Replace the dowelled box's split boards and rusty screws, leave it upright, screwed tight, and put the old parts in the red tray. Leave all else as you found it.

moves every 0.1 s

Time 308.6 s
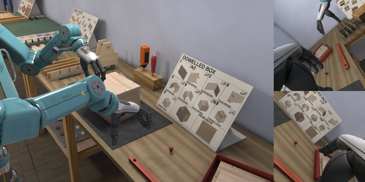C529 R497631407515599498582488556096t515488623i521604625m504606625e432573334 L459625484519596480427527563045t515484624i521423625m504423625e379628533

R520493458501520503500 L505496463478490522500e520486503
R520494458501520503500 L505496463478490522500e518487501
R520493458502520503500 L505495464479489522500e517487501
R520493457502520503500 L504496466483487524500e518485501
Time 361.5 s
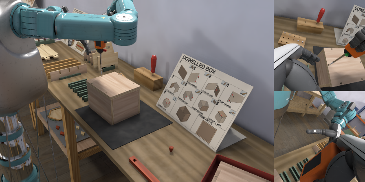C529 R456605551490600498415493553034t502522622i521569624m507572627e489569472 L430619561528552419435449444096t516513623i521396625m504394626e328592592

hold
hold
hold
hold
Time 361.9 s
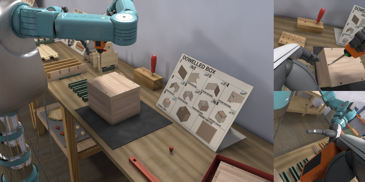C529 R456605551490600498415493553034t502522622i521569624m507572627e489569472 L430619561528552419435449444096t516513623i521396625m504394626e328592592

hold
hold
hold
hold
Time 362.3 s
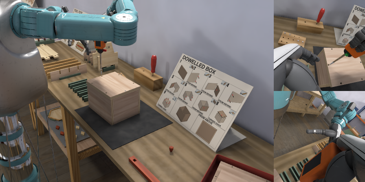C529 R456605551490600498415493553034t502522622i521569624m507572627e489569472 L430619561528552419435449444096t516513623i521396625m504394626e328592592

hold
hold
hold
hold
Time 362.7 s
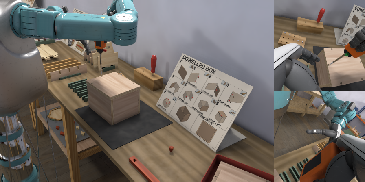C529 R456605551490600498415493553034t502522622i521569624m507572627e489569472 L430619561528552419435449444096t516513623i521396625m504394626e328592592

hold
hold
hold
hold
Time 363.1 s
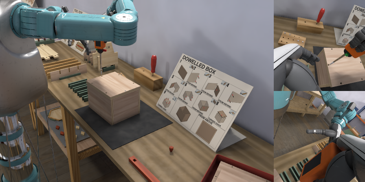C529 R456605551490600498415493553034t502522622i521569624m507572627e489569472 L430619561528552419435449444096t516513623i521396625m504394626e328592592

hold
hold
hold
hold
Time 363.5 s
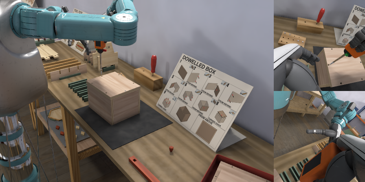C529 R456605551490600498415493553034t502522622i521569624m507572627e489569472 L430619561528552419435449444096t516513623i521396625m504394626e328592592

hold
hold
hold
hold
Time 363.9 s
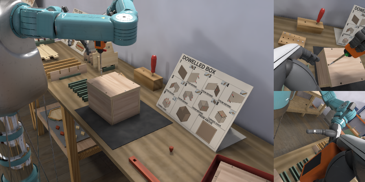C529 R456605551490600498415493553034t502522622i521569624m507572627e489569472 L430619561528552419435449444096t516513623i521396625m504394626e328592592

hold
hold
hold
hold
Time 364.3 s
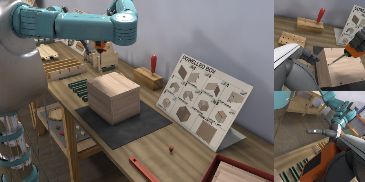C529 R456605551490600498415493553034t502522622i521569624m507572627e489569472 L430619561528552419435449444096t516513623i521396625m504394626e328592592

Rt511535489m498480492
R499500500
R499502500501500499500
R499504499
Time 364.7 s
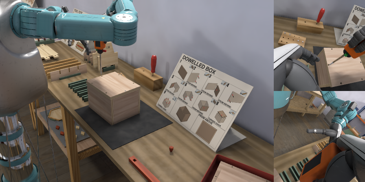C529 R456606551491600499415493553034t503521622i521569624m505572627e489570472 L430619561528552419435449444096t516513623i521396625m504394626e328592592

R499506499
R500508500
R500509500
R500511500
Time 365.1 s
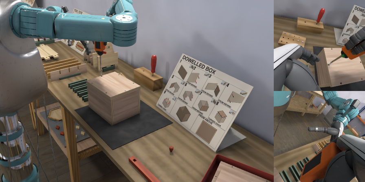C529 R456608551491600500415493552034t502521622i521569624m505572627e488570472 L430618561528552419435449444096t516513623i521396625m504394626e328592592

R500515499
R501519499t516536489
hold
hold
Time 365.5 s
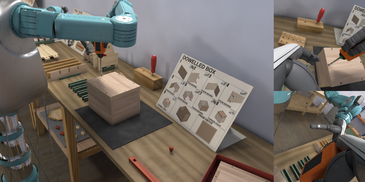C529 R456611551492600500415493552034t504521623i521569624m505572627e488571471 L430618561528552419435449444096t516513623i521396625m504394626e328592592

R500508499
hold
hold
hold
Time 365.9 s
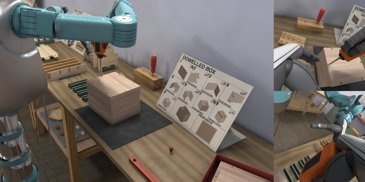C529 R456612551492600500415493552035t506520623i521569624m505571626e488571471 L430618561528552419435449444096t516513623i521396625m504394626e328592592

R500506499t509537488m500481494
R500509499
R500512499
R500514499
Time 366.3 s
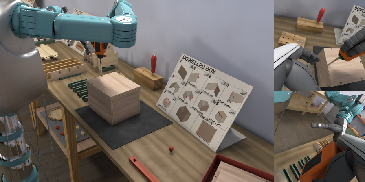C529 R456612551492600500415493552034t504521623i521569624m505572627e488571471 L430618561528552419435449444096t516513623i521396625m504394626e328592592

R501516499t514537488m499480493
R501517499
R501517499
R501518499
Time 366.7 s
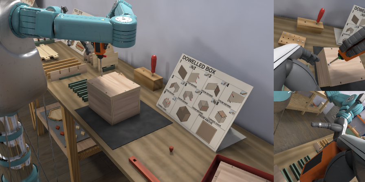C529 R456613551492600501415493552034t504521623i521569624m504572627e488571471 L430618561528552420435449444096t516513623i521396625m504394626e328592592

hold
R501518498
hold
hold
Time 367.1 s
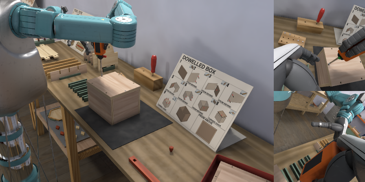C529 R455613551493600501415493552034t504521623i521569624m504572627e488572471 L430618561528552419435449444096t516513623i521396625m504394626e328593592

R501518498
hold
R501518498
hold
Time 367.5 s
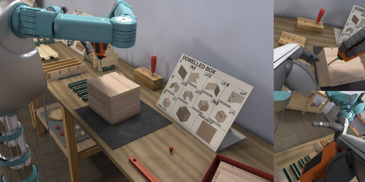C529 R455614551493600501415493552034t504521623i521569624m504572627e488572471 L430618561528552420435449444096t516513623i521396625m504394626e328592592

R502518498
hold
R501518499
R501518499
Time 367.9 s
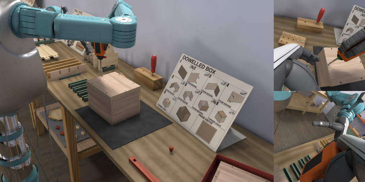C529 R455614551493600501415493552034t504521623i521569624m504572627e488572471 L430618561528552420435449444096t516513623i521396625m504394626e328592592

R501518498
R501519498
hold
hold
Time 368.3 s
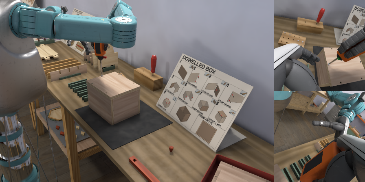C529 R455614551493600501415493552034t503521622i521569624m504572627e488572471 L430618561528552420435449444096t516513623i521396625m504394626e328592592

R502518498
R502518498
R502519498
hold
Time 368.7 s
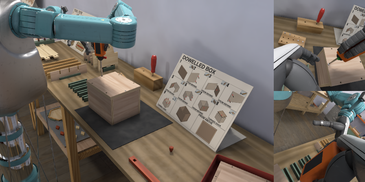C529 R456615551492600501415493552034t503521622i521569624m504572627e488572471 L430618561528552420435449444096t516513623i521396625m504394626e328592592

hold
hold
R501519498
hold
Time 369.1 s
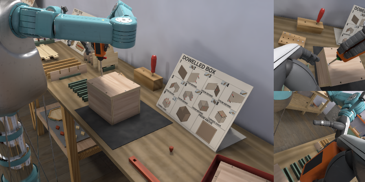C529 R455615551492600501415493552034t503521622i521569624m504572627e488572471 L430618561528552420435449444096t516513623i521396625m504394626e328592592

hold
hold
R502519498
hold
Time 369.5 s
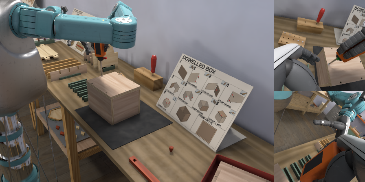C529 R456616551492600501415493552034t503521622i521569624m504572627e488572471 L430618561528552420435449444096t516513623i521396625m504394626e328592592

R501518498
hold
hold
hold
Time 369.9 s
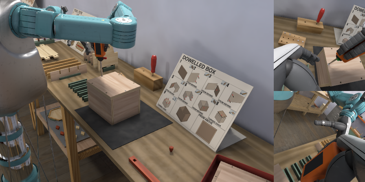C529 R455616551492600501414493551033t500522622i521568624m504573627e488572471 L430618561528552420435449444096t516513623i521396625m504394626e328592592

hold
R502518499
hold
hold
hold
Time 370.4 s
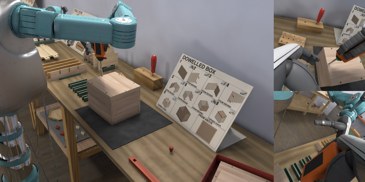C529 R455616551492600501414493551034t500522622i521568624m504573627e488572471 L430618561528552420435449444096t516513623i521396625m504394626e328592592

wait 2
R501508499499501500500
R499499499500500500500
R499490499
R499484499
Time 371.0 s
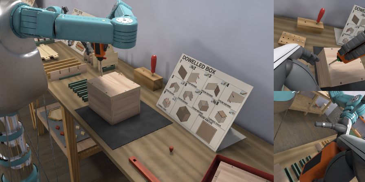C529 R455614551493600500413494550035t507520623i521569624m503571627e488572471 L430619561528552419435449444096t516513623i521396625m504394626e328593592

R498486500t509538487m501482493
Rt504538487
hold
R501499500t503538487
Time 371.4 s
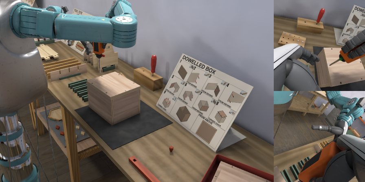C529 R455611551492600501414493551035t509520623i521570625m504571627e488571471 L430618561528552419435449444096t516513623i521396625m504394626e328592592

hold
Rt504537487
hold
Rt505536487m501481493
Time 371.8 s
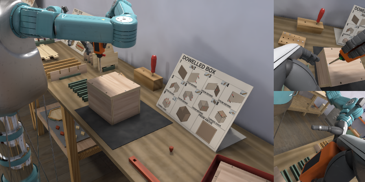C529 R455611551492600501414493551035t505521623i521570624m504572627e488571471 L430618561528552419435449444096t516513623i521396625m504394626e328592592

hold
hold
Rt506535489
hold
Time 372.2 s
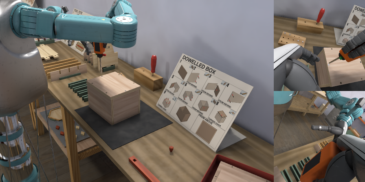C529 R455611551492600501414493551034t503521622i521569624m505572627e488571471 L430618561528552419435449444096t516513623i521396625m504394626e328592592

hold
R509495517500506500500
R518492535500512500500
R522499543499514500500
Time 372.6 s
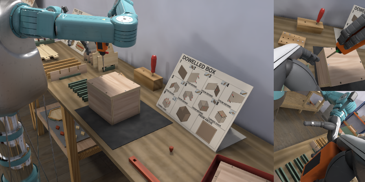C529 R459609558492600501419493558034t501521622i521569624m505572627e488572476 L430618561528552419435449444096t516513623i521396625m504394626e328592592

R521511542499514500500
R520521539500513500500
R519526537500512500500e496507525
R519530535500512500500
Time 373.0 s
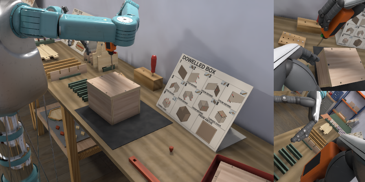C529 R467617574491600501431493572034t501521622i521569624m505572627e487575488 L430618561528553420435449444096t516513623i521396625m504394626e328593592

R519530536500512500500
R519531535500512500500
R518530535500512500500
R518531534500512499500
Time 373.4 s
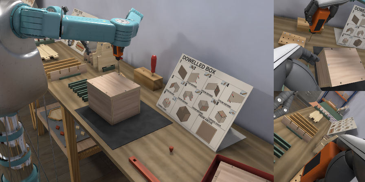C529 R475630589490600501444493583034t501521622i521569624m505572627e483581500 L430618561528552420435449444096t516513623i521396625m504394626e328593592

R516531531500511499500
R510524519
R504513507
R501506501500501499500
